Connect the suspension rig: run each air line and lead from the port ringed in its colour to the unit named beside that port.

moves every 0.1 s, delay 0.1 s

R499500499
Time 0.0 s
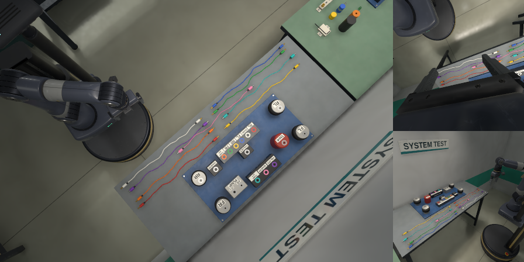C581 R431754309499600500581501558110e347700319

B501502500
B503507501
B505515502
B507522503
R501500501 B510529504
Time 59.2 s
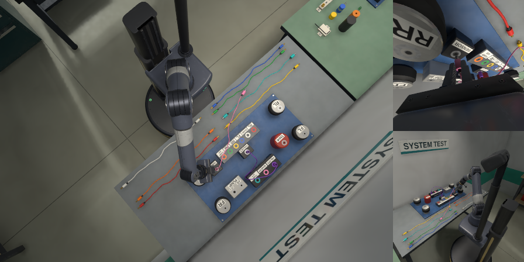C581 R525823246555583507488499599015e485722309

R500506500
R499506501
R499506501
hold
R500504501
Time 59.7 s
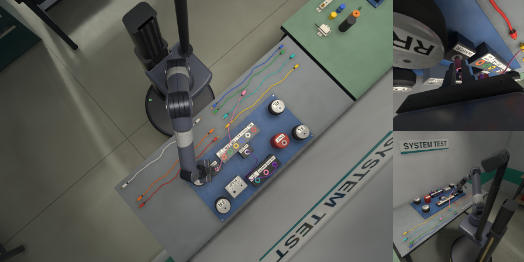C581 R525826246556583507489500599015e485724307

hold
hold
R500507501
R500511501500500502500
R500514501500500503500
R500516502
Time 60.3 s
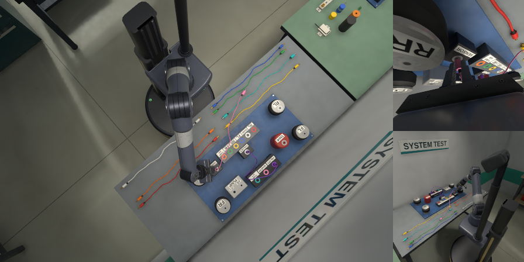C581 R525827246556583506489500599015e485724307

R500515502501500503500
R501516502
hold
R501515502
R501511502
R501506502500499502500
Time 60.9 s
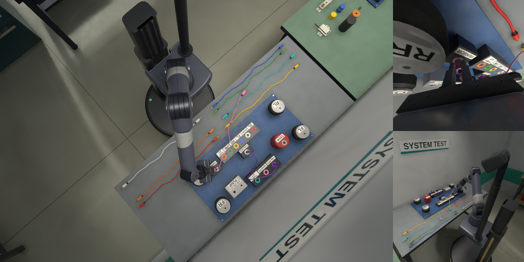C581 R525828246556583506489500599015e485725306

R500501502500499501500
R500497502501499500500
R500496502
R500496502500500499500
hold
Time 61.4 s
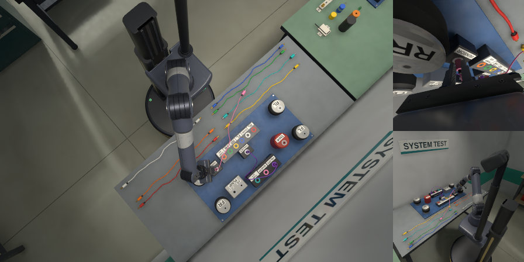C581 R525828246555583507489500599015e485724307

hold
R500499501500500500500
hold
hold
hold
R500499501500500500511
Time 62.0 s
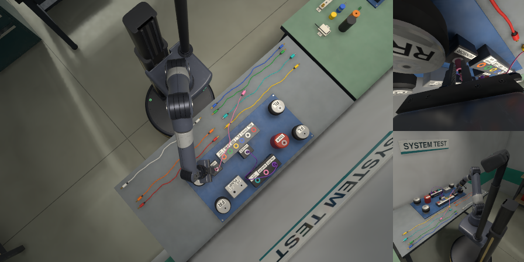C581 R525828246555583506489500599015e485724306

hold
hold
hold
R499499501500500500507
R496494501500500499500
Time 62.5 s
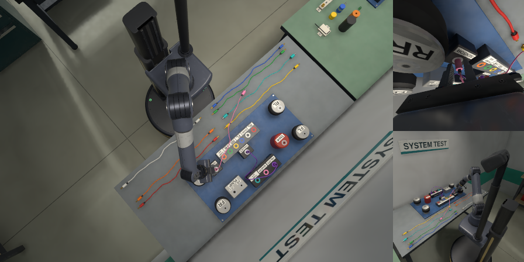C581 R525828246555583506489500599031e485724307

R493487501
R488478500
R484469499
R483460498500504503500
R487454500500509506500
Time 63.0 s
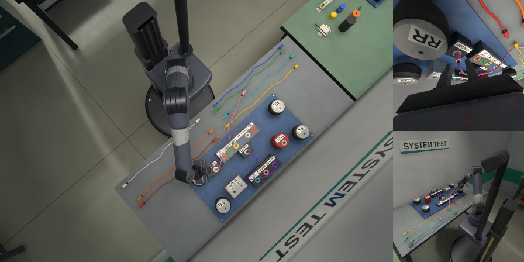C581 R519817245556583506490500599033e482721310

R499462514501515510500
R511476530502521514500
R519489541502525516500
R521499544503525516500
R521505545506525516500
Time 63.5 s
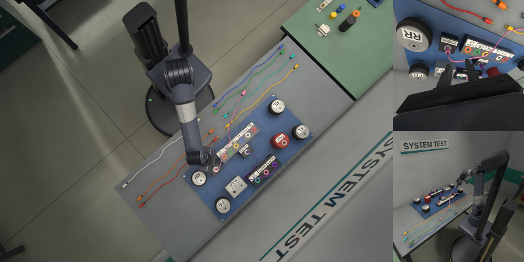C581 R523803258534594492525499597033e485707332

R521507545508525515500
R521508545509526515500
R521509545510526514500
R521510545511526513500
R520510544512526511500
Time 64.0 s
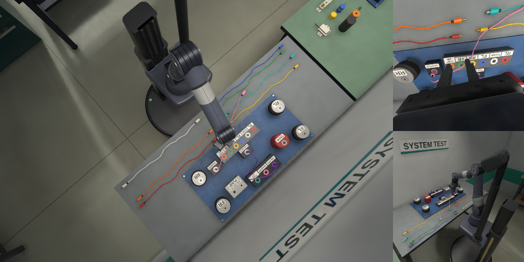C581 R534807282503600497566500575033e492704345

R520511544514525510500
R520511544515525509500
R520512544516525508500
R520511543516525506500
R521512544517526504500
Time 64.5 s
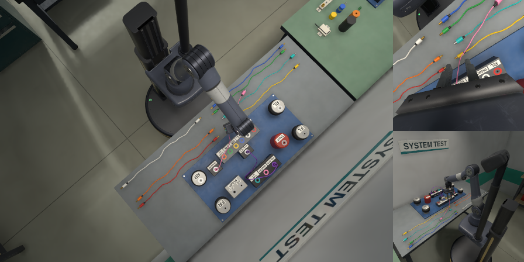C581 R545813306490596524593500537033e502707342

R521512544517526503500
R521513544517526501500
R521514543517526499500
R520515542518526497500
R521516541518526496500
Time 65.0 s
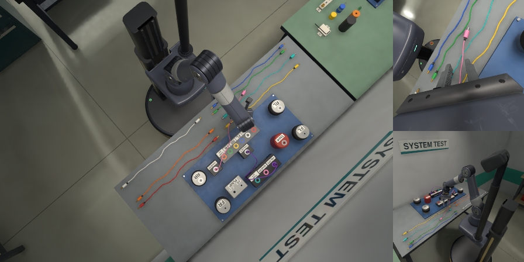C581 R558821332508582556599500486033e511711338

R520518539517526495500
R519519535516525493500
R515519525515525492500
R510517514513523492500
R505512506508517493500
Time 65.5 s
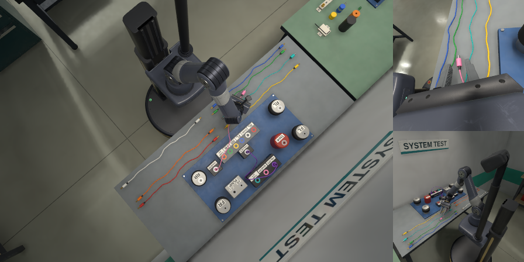C581 R567831349544561566583501444033e517717332

R501507501504510496500
R500502499
hold
hold
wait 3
R498500499
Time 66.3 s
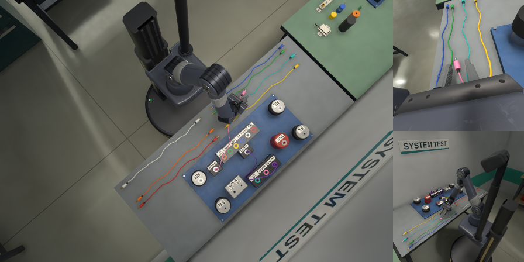C581 R567833349551558564578500437033e519719330

hold
R499499500
hold
hold
R500502502500500499489
R500504505500499499500
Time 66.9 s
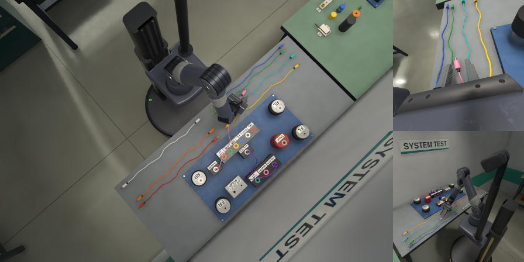C581 R567833349551558564578500437033e518719330

R500508508500498500500
R501512509500497500500
R501514508500497500500
R500513505500497500500
R499510502
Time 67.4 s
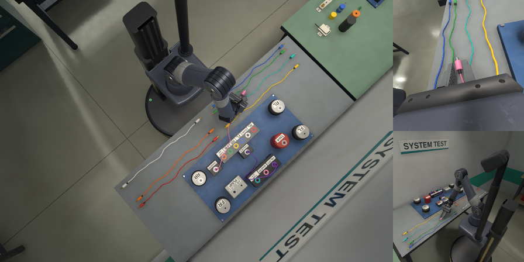C581 R568838353549557566580500440022e523723328

R499505501
hold
R499501500500500500478
hold
hold
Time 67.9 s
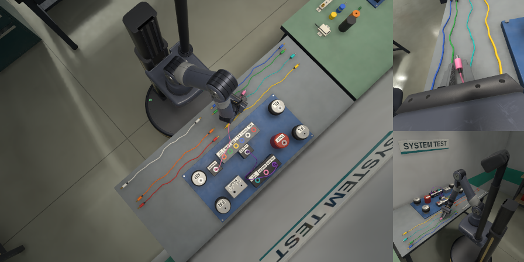C581 R567841354548557567581500442017e525725327

hold
hold
R501501499
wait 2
R501493499495498502500
R501482498491496505500
R501466493487493508500
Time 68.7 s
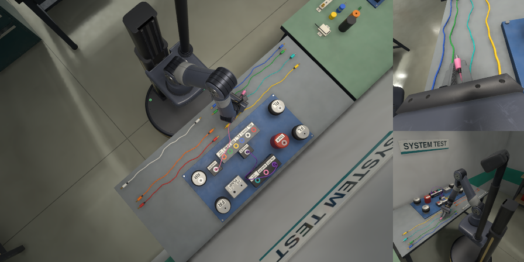C581 R568839353545561566583500444015e524723329

R502455484484491510500
R505453471481490511500
R508456459481491510500
R510461449480491509500
R510466443480490509500
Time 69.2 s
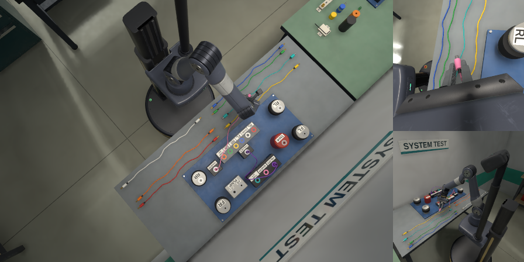C581 R572814335520587544592499460015e508708347

R511472441479490508500
R511476440479490507500
R512478439478490507500
R512481439478490506500
R512482438478490505500
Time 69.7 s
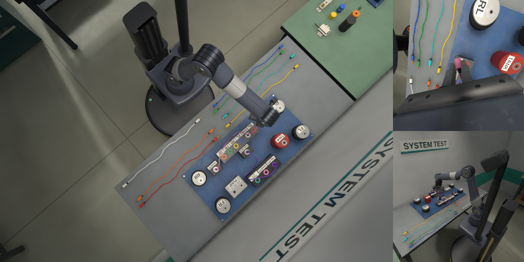C581 R578801303503600509598499478015e513711343

R512484437478490504500
R512487437478490503500
R512491436478490502500
R512496436478490501500
R513501435477489500500
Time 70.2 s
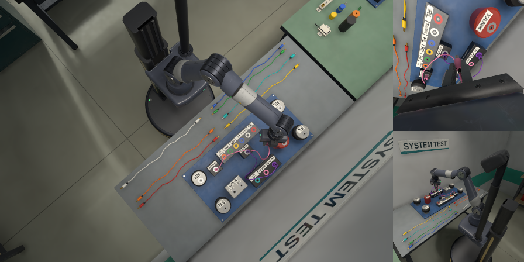C581 R585794272499596473600499494015e519715338

R512512437478490500500
R511524443481491500500
R508539456487494499500
R506549472494496499500
R502547486498498500500
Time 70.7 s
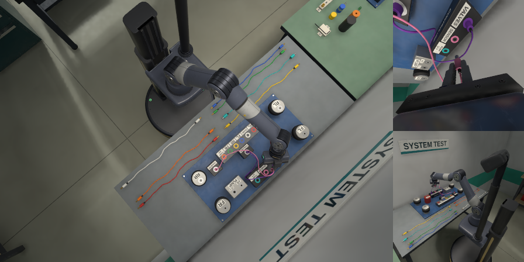C581 R591808242506583444600499510015e528727326

R499537496
R498521501
R498510501
R499504501
R499502501
